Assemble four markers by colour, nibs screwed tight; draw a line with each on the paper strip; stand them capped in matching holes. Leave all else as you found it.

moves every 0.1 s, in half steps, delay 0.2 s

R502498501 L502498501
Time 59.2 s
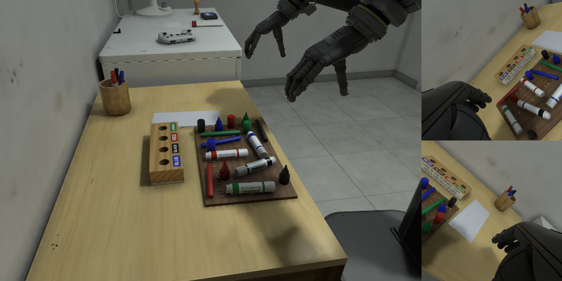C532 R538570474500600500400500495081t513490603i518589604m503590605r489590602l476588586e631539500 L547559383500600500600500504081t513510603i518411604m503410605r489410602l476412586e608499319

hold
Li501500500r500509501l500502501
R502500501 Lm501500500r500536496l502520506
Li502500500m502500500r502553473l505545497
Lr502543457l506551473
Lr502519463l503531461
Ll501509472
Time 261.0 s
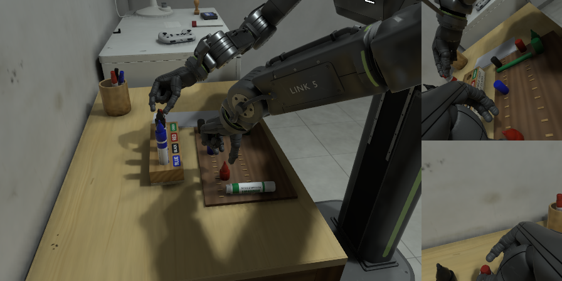C532 R469583415473566430407500536012t513522605i513557606m505537557r492534551l482534546e535561506 L506595385499600502555502417031t513483604i520439605m505439606r492466555l482467550e564513322

Rm500500502r500500502l500500501
hold
Rl500500501
R502500501497500501500m500500501 L502500501
R502504501495500502500 L502512501498500499500
R502512501487500504500l500501501 L502526501
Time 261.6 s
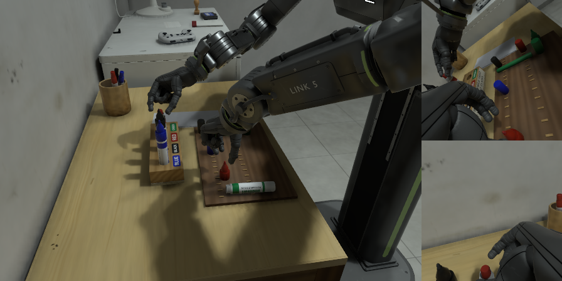C532 R469583415473566430407500536019t513518605i513562606m505536562r492534555l482532549e535561506 L506595385499600502555502417031t513483604i520439605m505439606r492466555l482467550e564513322

R501524503478500509500 L502544501496498498500
R501534503469500513500 L502554501
R501542503460500516500 L502550501
R504544502460498518500 L501536503
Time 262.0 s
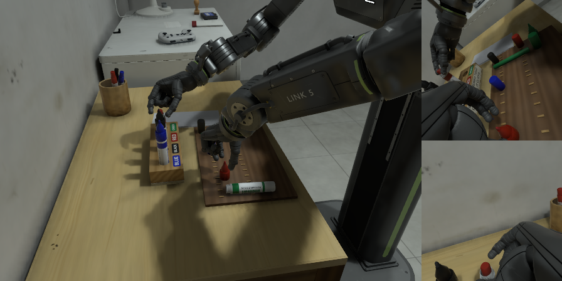C532 R469586415471558424406500535019t513518605i513562606m505536562r492534555l482533550e538562507 L506600385500600500556500417031t513483604i520439605m505439606r492466555l482467550e563514323

R504538502466498514500e555536481 L501518503
R505528503475498510500 Le490500506
R504516502
hold
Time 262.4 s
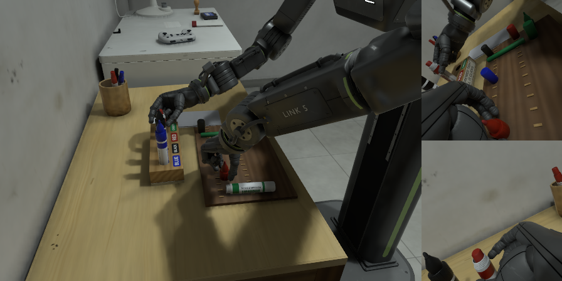C532 R468592415468538413406500535019t513518605i513562606m505536562r492534555l482533550e548569505 L506606385500600500556500417031t513483604i520439605m505439606r492466555l482467550e561518325

hold
R501500503
hold
hold
Rt500506500i500493500 Lt500495500i500504500m500506500
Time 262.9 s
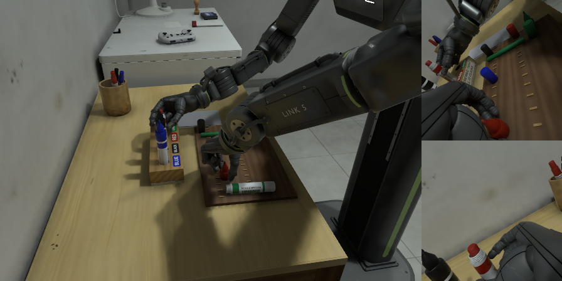C532 R469593415468534412406500534019t513518605i513562606m505536562r492534555l482533550e551571504 L506606385500600500556500417031t513483604i520439605m505439606r492466555l482467550e561517325

hold
Rt500506500i500492500 Lt500495500i500504500m500506499
Rt500505500i501492500 Lt500496500i500504500m500506499
Rt500505500i501492500 Lt500496500i500504500m500505500
Rt500503499i501495498 Lt500501500i500504500m500502500
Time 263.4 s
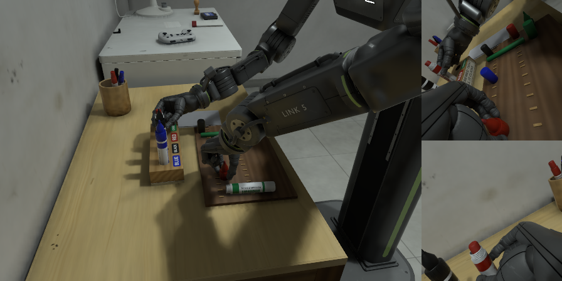C532 R469593415468534412406500534010t513523605i513554606m505536562r492534555l482533550e551571504 L506606385500600500556500417021t513478604i520443605m505446605r492466555l482467550e561517325

Rt500508497i501491496m500500498r500500499l500500499 Li500504501m500499500
Rt501513496i502488495m500500497r500500497l500500498 Li500504500
Rt502514496 Li500505500
Rm500500497l501500498 Lt500495499i500502499m500502499
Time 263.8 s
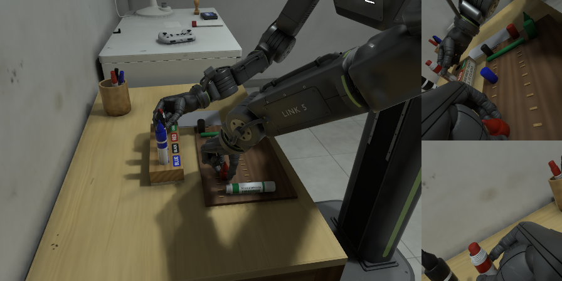C532 R469593415468534412406500534008t512523605i513551605m505537561r492534555l482533549e551571504 L506606385500600500556500417019t513479605i520447606m505447605r492466555l482467550e561517325

Rr500500498l501501498 Lt501490498i499502499m500504499r500500498l500500498
Rm500500497r500500498 Lt501492498
R504498502 L502494501i499503499r500500497
R505498503499500502500m500500497r500500498l500500498 L502484501500498500500t501493499i499505499m500503499l501500498
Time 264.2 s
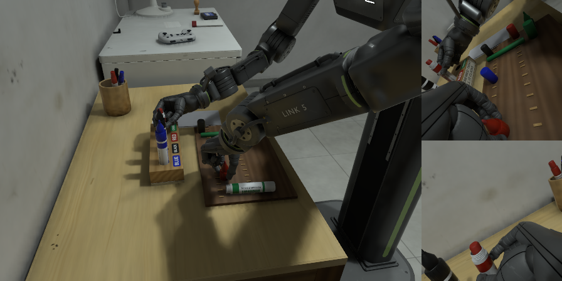C532 R469593415468534412406500534007t513524604i513551605m506537558r492534552l483533547e551571504 L506606385500600500556500417016t513477604i520448606m505448605r492466554l482467549e561517325

R505500503 L498460504500488500500t501492498i499506498m500504498r500500498
R506500501 L494434508500472500500r500500498l501500498
R506500501499500502500m500500498r500501498l500500498 L483410516499448497500r500500498l500500498
Rt501509498i501492498m500501498 L462392526500424500500t501491498r500500498
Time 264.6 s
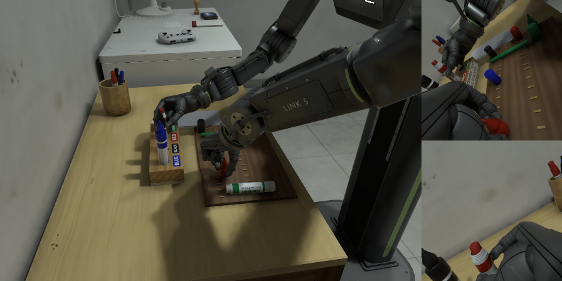C532 R469594415467534412406499534007t513524604i514551605m506537555r492534550l482534545e552571504 L506602385500600500559500419016t513477604i520449605m505449605r492466552l482467547e561516324

Rt501506499i500495499m500501499r499501499l500501499 L438386538502404501500t501489498r500500498l500500498
Rm500500501r499501500l500501501 L417388548501392503500t501488497m500504498r500499498
Rt501505499m500500502r499501501 L402400560503390504500i499506498l500499498e411512564
Ri501493498l500500501 L394414567501398503500m499505498r500499499e386502592
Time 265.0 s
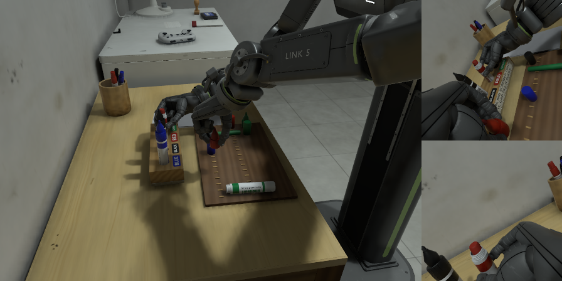C532 R470594415467533412406499534008t513524604i513553606m506538553r492535548l482534543e553572503 L499585390502600500588499452015t513477604i520449605m505449605r492467549l482467545e564515323

L393432569501416503500r500499499
L401452566499440502500
L420470556499464502500e423482589
L445486542e448476563
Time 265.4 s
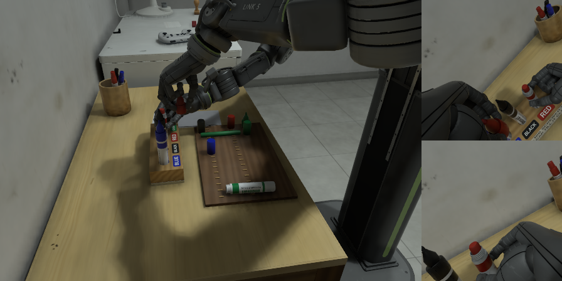C532 R469594415467533412406499534008t513524605i513552606m506537555r491535549l482535545e553572503 L481571400500600502600500506015t513476604i520449605m505449604r492465548l482466543e548516335

L467496526e468478540
L485500512r500499499l500499500e486492520
Lt501492498i500505499m501503499
hold
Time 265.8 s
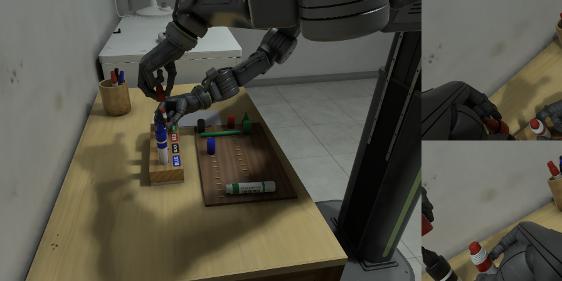C532 R470594415467533412406499534008t513524605i513552606m506537555r491535549l482535545e553572503 L471569406500600501599500517015t513476604i519449605m505449604r492465547l482466543e537513347

hold
hold
L502508510
L499516520
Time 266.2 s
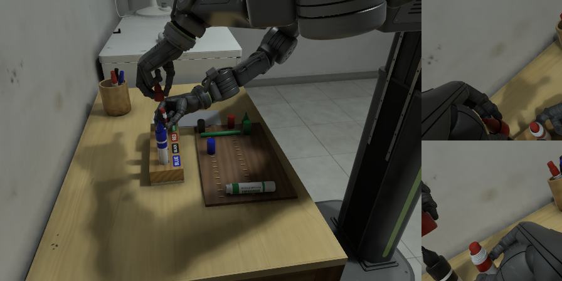C532 R470594415467533412406499534008t513524605i513552606m506537555r491535549l482535545e553572503 L471569406500600501599500517015t513476604i520449606m506448605r492464547l482465543e537513348

L497526532
L496532538
L496532534
L498526526
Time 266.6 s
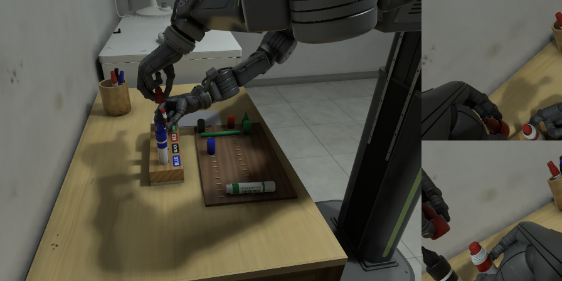C532 R470594415467533412406499534008t513524605i513552606m506537555r491535549l482535545e553572503 L470571409500600501599500517015t513476604i520449606m506448605r492464547l482465543e536515350

hold
hold
L502500501
hold
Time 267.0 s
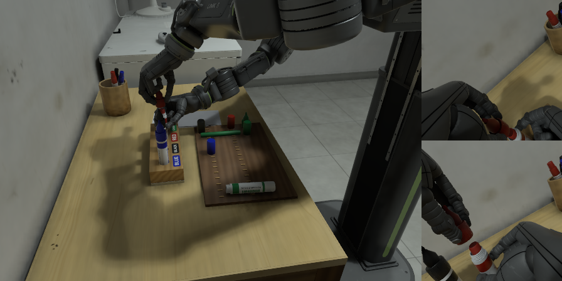C532 R470594415467533412406499534008t513524605i513552606m506537555r491535549l482535545e553572503 L469576414500600501599500517015t513476604i520449606m506448605r492464547l482465543e534518354

hold
L504502502501500503500
L503506504500500504500
L504514505500500504500
L504518505500500504500
L505520503500500504500t502492498r499500500
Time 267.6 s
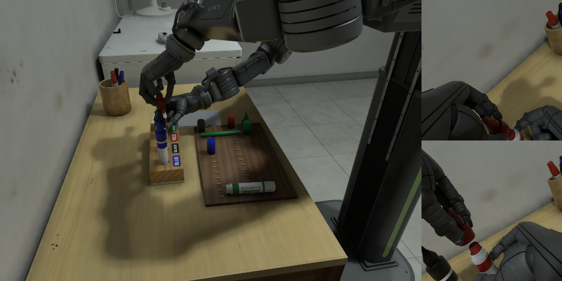C532 R470594415467533412406499534008t513524605i513552606m506537555r491535549l482535545e553572503 L469577414498600501599502517015t513476604i520449606m506448605r492464547l482465543e534518354

L504518502500500504500
L504516502
L502512501
hold
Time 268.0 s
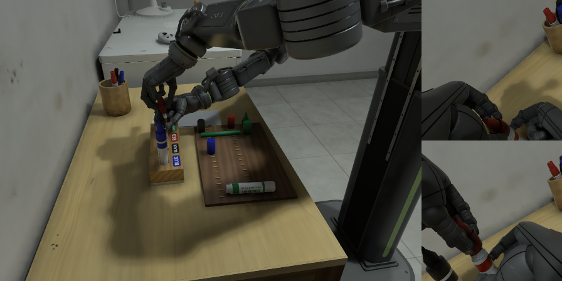C532 R470594415467533412406499534008t513524605i513552606m506537555r491535549l482535545e553572503 L470581415496600501598504517015t513477604i520448606m506449605r491464547l481465543e534521355

Rt500506498m500500501r500500501 L502502501
Rt501508498i501492498 L502502501
Rt501509497i501491497m500500499r500500499
Rt500505499i500494498m500500499 Lt501490498i498506498
Lt501489497m499504499
Rt500506499i501492498m500500501 Lt502488497i499507498
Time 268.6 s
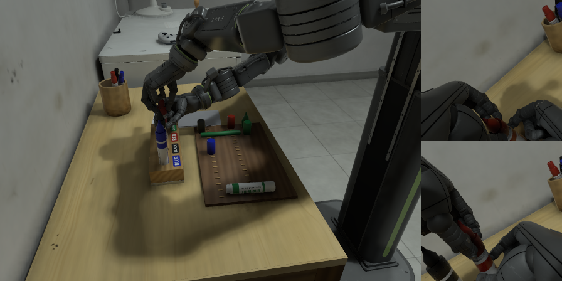C532 R470594415467533412406499534008t514525604i513553606m506537555r491535549l482534545e553572503 L470582415495600501598504517015t513477604i520449606m506449604r491464547l481465543e535522355

Rt500508498i501491498m499500500
Rt501510497i502489497m500500499l500500499 L503500499497522501500t502487496i499507497m500505498e504490488
Rt501511497i502488496m500500498r500501499 L502500501494564499500
Rt501512497i502487496 L502500501489604499500e511458461
Rr500501499l500501499 L504502500488626501500t501487496
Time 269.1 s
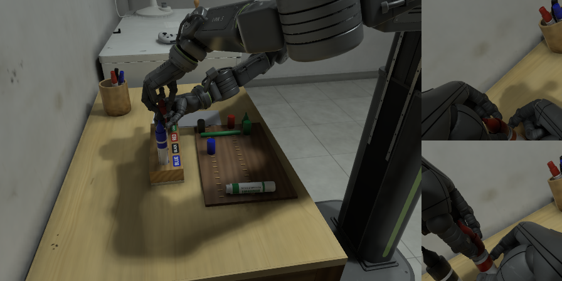C532 R470594415467533412406499534007t513525604i513552606m505537554r491535549l482534544e553572503 L470582415495600501599505510015t514476604i520449605m505449605r491464547l481465543e535521355

L504500500488626505500
Rr500500499 L504500500492614507500e494442495
Rt501511497i502488496 L503498499494604508500
Rt501512496 L501498498493598510500
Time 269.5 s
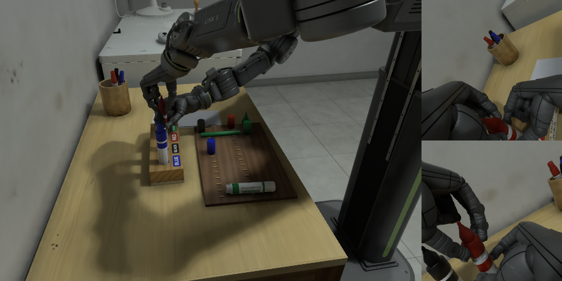C532 R470594415467533412406499534007t513525605i513552606m506537553r491536548l481535543e553572503 L470582415494600496583503444014t514475604i520448605m505448605r491464547l481465543e536514349

L501498498495598511500t501489497i498509497e500542509
L503498499496604512500
L503498499498614513500
L503498499500626513500e479550563
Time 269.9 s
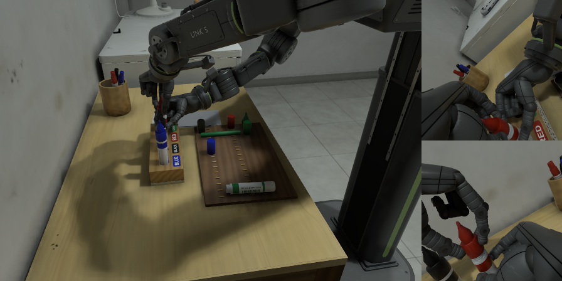C532 R470594415467533412406499534007t514525604i514552606m506537553r491536547l481535543e553572503 L470582415488599496538502408015t514475604i520448605m505449605r491464547l481465543e536511349

R503498504 L504498500502632514500
L504498500504624513500t499488497
L506498501504586509500
L506498501503546504500
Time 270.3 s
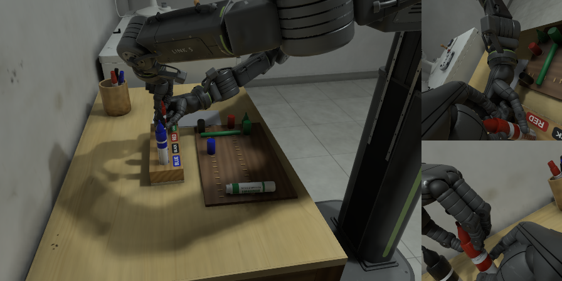C532 R469594415467533412406499535007t514525604i514552606m506537553r491536547l481535543e553572503 L469582414481598505477500403015t514476604i520448605m505449605r491464547l481465543e533520357

hold
Lt500490497i499507498
Lt500492498i499506499m500505498
Lt500493498
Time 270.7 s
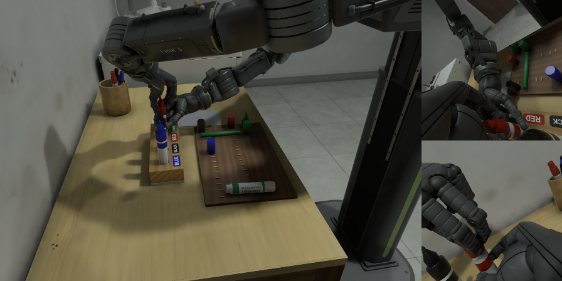C532 R469594415467533412406499534007t514525604i514552606m506537553r491536547l481535543e553572503 L470582414481597514443501418015t512476604i520448605m505448605r491464547l481465543e530522367

Rt501516495i503481493 L502498501500492500500t500496499i500503499m500502499
Rt501518494i503480492 L502498501499482497500t500499500i500500499m500500499
Rt501519494i502479492 L502498501497452492500t500501500i500499500m500499500
L501498503496416487500t500502500i499499500m500499500e521488437
L501498503496388482500t500503500i499498500m500498500
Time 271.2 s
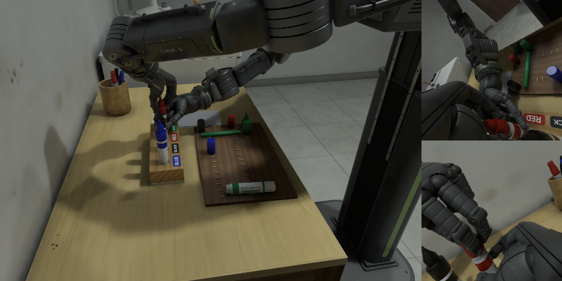C532 R469594415467533412406499534006t514526604i515552606m505537553r491536547l481535543e553572503 L470582415481597513446501416016t512476604i520447605m505447605r491464547l481465543e530522366

L501496503499372479500t500504500i500497500m500498500
L501498503504372479500t500502500i500497499m500498499e517450446
L500496504509376482500
L501496503510384485500
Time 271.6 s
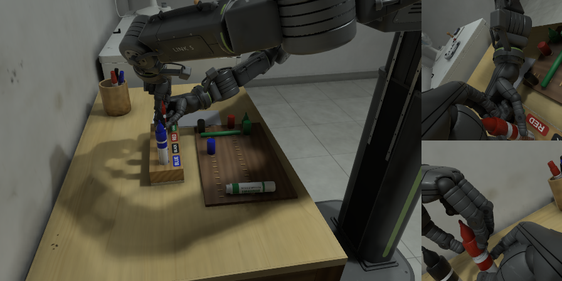C532 R469594415467533412406499534006t513527604i513552606m505537553r491536547l481535543e553572503 L469582414487599500499500400023t512479604i520444606m505444606r491464547l481465543e534519355

L504496502512394486500e493428501
L505498503514400487500m500498500r500500503l501502502e498472499
L504498502514396489500i500499500r500501503l500501502
L500498500517384493500i500499500r500502506l500501503
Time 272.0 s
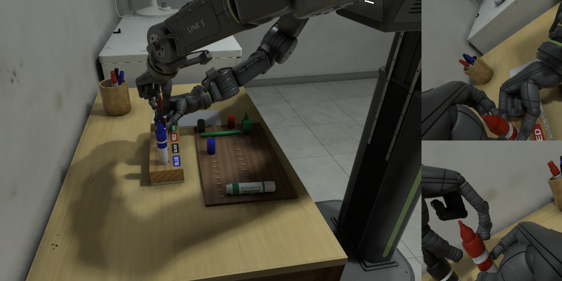C532 R469594415467533412406499534006t513526604i513552606m505537553r491536547l481535543e553572503 L469582414497600499563501423025t512480604i520442605m505443605r491464547l481465543e534506351

L498496499518374496500i500499501r500500503
L498496499521368499500r500500503
L501496498517388502500l500500501e495544522
L501496498512430504500r500500502l500500501
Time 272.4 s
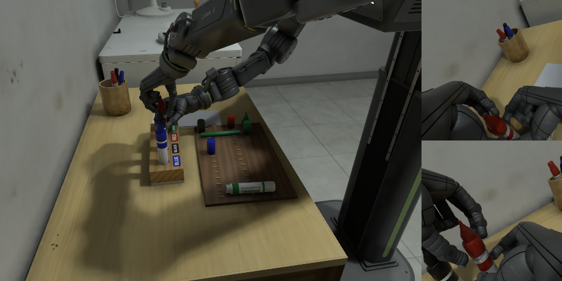C532 R470594415467533412406499534006t513526604i513552606m505537553r491536547l481535543e553572503 L470582414503600506594500467026t512480604i520442605m505441605r491466552l481466546e535510350

Ll501500501
Ll501500501
Lr500500501l500500501
Ll500500501
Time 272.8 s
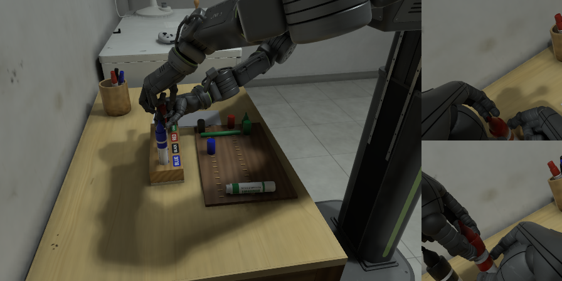C532 R470594415467533412406499534006t513526604i513552606m505537553r491536547l481535543e553572503 L470582414495599515597501525026t512480604i520441605m505441605r491465554l481466547e534515353

Lt500498500i500503500m500502500r500501501l501501502
L501500503498502499500t500496500i500506500m500504500l501501502
L501498503498506499500t500496500m500504500
L502498501498514499500t500496500i500506499m500504500
L502498501496526500500t500501500i500506500m500504500
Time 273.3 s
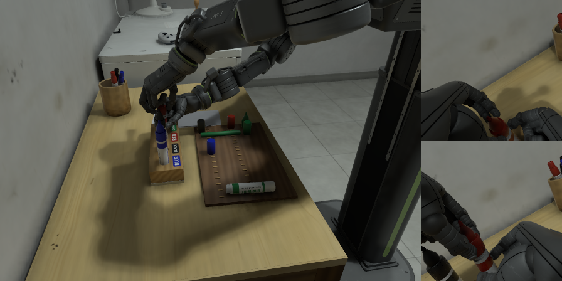C532 R470594415467533412406499534006t513526604i513552606m505537553r491536547l481535543e553572503 L470582414495599515597501525022t512478604i520444606m505443605r491466556l482467550e534516353

L502500501491558500500i500501500m500504500e502476487
L501500503486592502500m500504500
L503500504482614504500m500502500
L503498504483622507500t501494499i499506499m500501499
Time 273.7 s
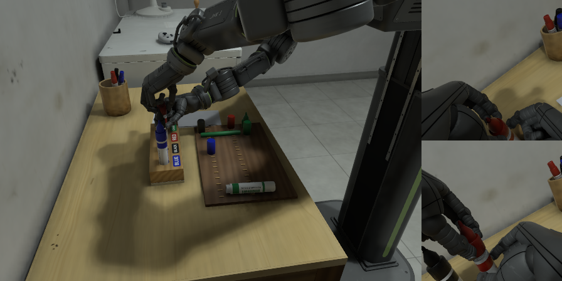C532 R470594415467533412406499534006t513526604i513552606m505537553r491536547l481535543e553572503 L470582415498599513600501510018t512479604i520448606m505448605r491466556l482467550e535514352

L503498504486616511500t501489498i499509498m500503498r500500498l500500498
L501496503489610512500t501486496i499511497m500506497l501500498
L503496504490606515500t501488497r500500497l501500498e504548500
L504496502491614518500l501500498
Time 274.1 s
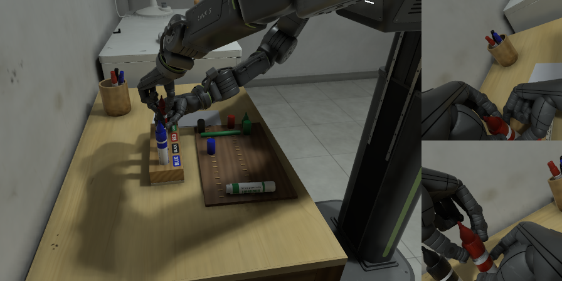C532 R470594415467533412406499534006t513526605i513551606m505537553r491536547l481535543e553572503 L470582415501600502584500445016t512476604i520447606m505448605r491466555l482467550e534506350

L506498501493624519500r500500498
Rt502519493m500501499 L507498499496632521500t502488497m500504499r500500498l500500498
L506498501501634521500
L507498499504634522500r500500498l500500498e469526583
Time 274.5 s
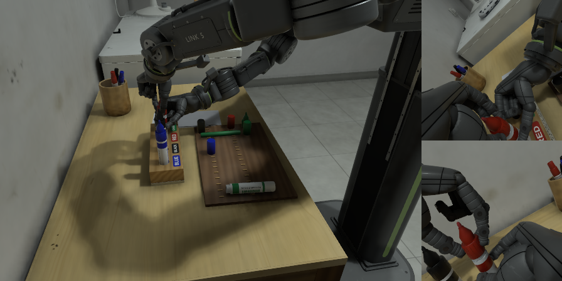C532 R470594415467533412406499534006t513526605i513551606m505537553r491536547l481535543e553572503 L469582414492600498533500406014t512476604i521448606m505449604r491466552l483467547e535515351

L505498498508622520500
L504498500506584514500r500499498l500499498
hold
Lt501492498i497509497m499503498r500499498
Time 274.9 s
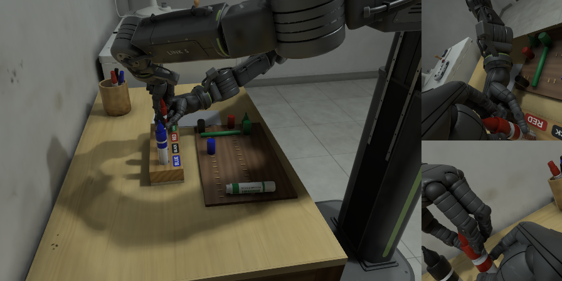C532 R470594415467533412406499534007t513525605i513551606m506538552r491536547l481535543e553572503 L470582414482598509458501409014t513475604i521448606m506449605r492467550l482467545e531522363

Lt501493498i497508497l500499499
Lr500499499
Li499507498m500502499
L502496501498492499500t501496499i500503499m500501499
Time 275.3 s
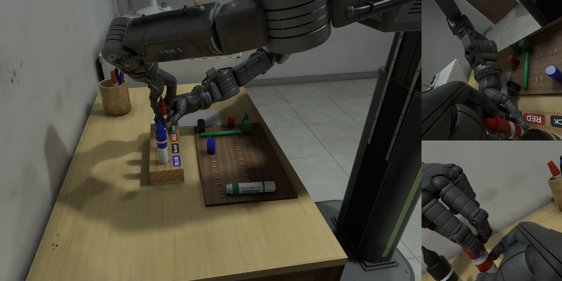C532 R470594415467533412406499534007t513526604i513551606m506538552r491536547l481535543e553572503 L470582415481597514442501418015t513476604i521448606m505449605r492466548l482466543e530522368

L502496501499480497500t501500500i501500500m500499500r500501500
L502498501497448492500t500501500i500499500m500499500l500501501e513494457
L501498503496412487500t500502500i499499500m500499500
L501498503496384482500t500503500i499498500m500498500
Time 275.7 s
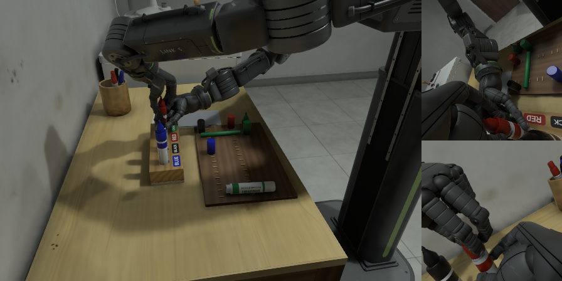C532 R469594415467533412406499534007t513526604i513551606m506538552r491536547l481535543e553572503 L470582415481597513446501416017t513476604i521447606m505448605r492465548l482465543e530522367

L503496504499372479500t500504500i499496500m500497500e526468428
L503496504506372480500t500502500i499495499m500495500r500500502l501500503
L501496503509376482500r500499504l501501503e503430468
L501498503510384485500i500499499r500500504l500500502
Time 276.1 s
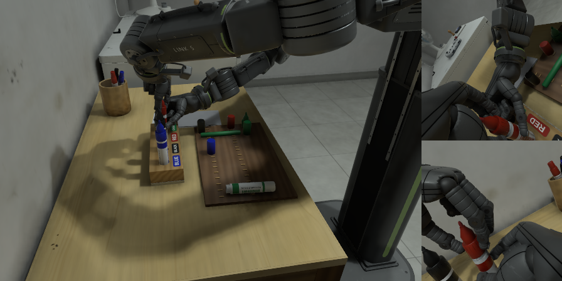C532 R469594415467533412406499534006t513526604i513552606m506538552r491536547l481535543e553572503 L469582414487599500501500400023t512479604i520443606m505445605r492466548l481466544e534519355

L502498501512392486500l500500503e494438499
L504498502514398487500r500500502l500500503e499486497
L504498502516392490500r500500502
L500496500517382493500
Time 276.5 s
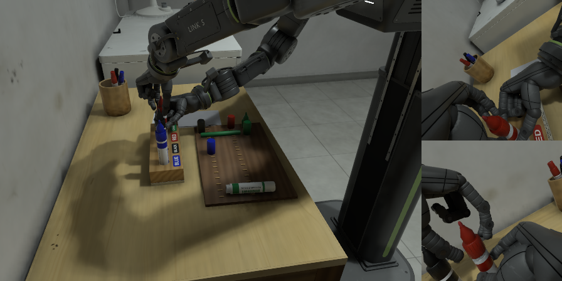C532 R470594415467533412406499534006t513526604i513552606m506538552r491536547l481535543e553572503 L469582414498600498565500424027t512480604i520441605m505441605r492466552l482467547e534506351

L498496499520372497500r500500502
L498496499521368499500
L501496498517396502500l501500501e494538524
L501496498510438503500
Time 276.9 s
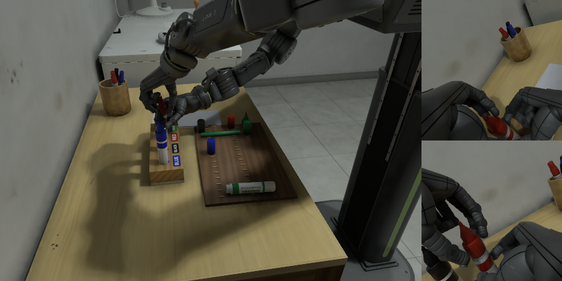C532 R470594415467533412406499534006t513526604i513552606m506538552r491536547l481535543e552572504 L470582415502600508598500479027t512480604i520441605m505441605r492466554l482467549e535512350

L501498498
hold
hold
hold
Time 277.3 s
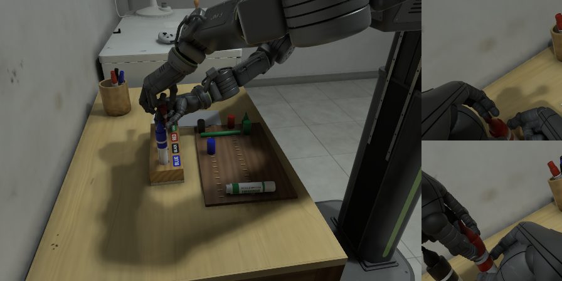C532 R470594415467533412406499534006t513526604i513551606m506538552r491536547l481535543e553572503 L470582415496599515597500524027t512480604i520441605m505441605r492466555l482467550e535516353

L502498501498502499500t500497500i500503500m501504500
L502498501498506499500t500496500i500504500m501505500
L502498501498514499500t500496500m500505500
L502500501496526500500t500501500i500504500m500506500
L501500503490560502500i500504500m500505500
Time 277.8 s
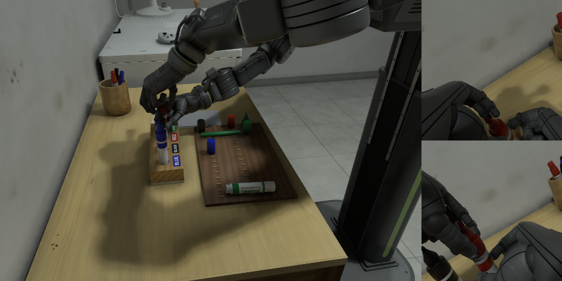C532 R470594415467533412406499534006t513526604i513552606m506538552r491536547l481535543e553572503 L470582415496599515597500524022t512479604i520443605m506444605r492466555l483467550e534516353

L501500503486594502500m500506500e506468480
L503500504482616504500i500504500m500500499
L504498505483624507500t500499500i500499500m500502499
Rt502513496i502485494 L504498505486618511500t500494499i500502499m500504498l500500499
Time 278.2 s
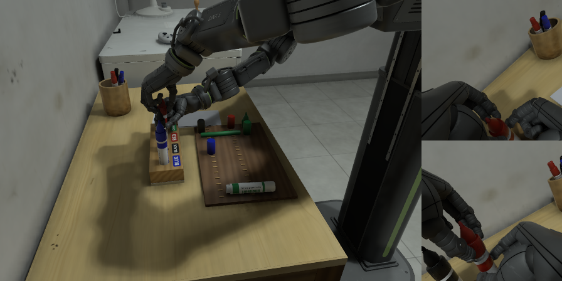C532 R470594415467533412406499534006t513526604i513551606m506538552r491536547l481535543e553572503 L470582415499599512600500503019t513479604i520447605m505449606r492466555l483467550e535514351

Rt502511497i502487495 L503496504488610514500t501489497i499505498m500508497r500500497l500500498
Rt502514495i502485494 L503496504490608515500t501487497i499507498m499509497
Rt502517494i503483493 L505496503492614516500l500500498
Rt502520493i503481492 L506496501495622518500r500500498l500500498
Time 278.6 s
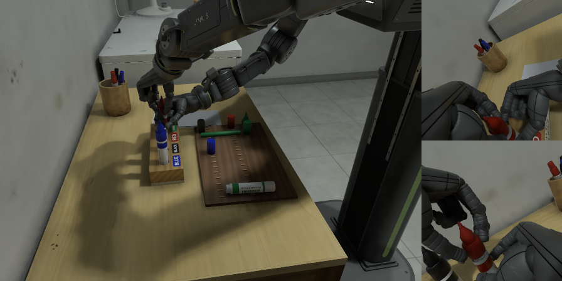C532 R469594415467533412406499534007t514525605i513551606m506538552r491536547l481535543e553572503 L470582415499600500573501432016t513476604i520447605m506449605r492466555l482467549e535508350

L507498499498628521500r500500498
L507498499502632523500i499507498r500500498l501500498e480544562
L507498499504634522500
L507498499506622519500t499490497r500500498l500499498
